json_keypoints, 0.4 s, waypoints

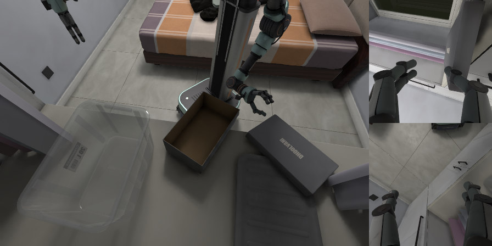R 656 -237 314, 0 0 -100, 0 100 0, 126, tips 0 -75 146, 12 74 147, -12 74 147. L 102 473 85, 14 96 23, 16 20 -97, 55, tips 0 37 145, 12 -36 147, -12 -36 147. Camera 659 647 731, -27 -43 -86, -82 57 -3
{"right": {"points": [656.6, -237.3, 434.1, 656.4, -310.5, 314.2, 656.4, -164.4, 314.0], "thumb": [0.0, -74.9, 145.6], "index": [11.5, 73.6, 146.7], "middle": [-11.5, 73.6, 146.7]}, "left": {"points": [85.0, 357.2, 57.7, 108.0, 480.5, 48.4, 95.9, 465.2, 121.2], "thumb": [0.0, 36.9, 145.4], "index": [11.5, -35.5, 146.7], "middle": [-11.5, -35.6, 146.9]}}

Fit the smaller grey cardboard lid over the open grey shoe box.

{"right": {"points": [656.3, -237.6, 434.1, 656.2, -310.8, 314.2, 656.2, -164.7, 314.1]}, "left": {"points": [84.5, 357.6, -3.5, 107.3, 480.9, -13.4, 95.1, 465.8, 59.9], "index": [11.5, -35.7, 146.7], "middle": [-11.5, -35.8, 146.9]}}
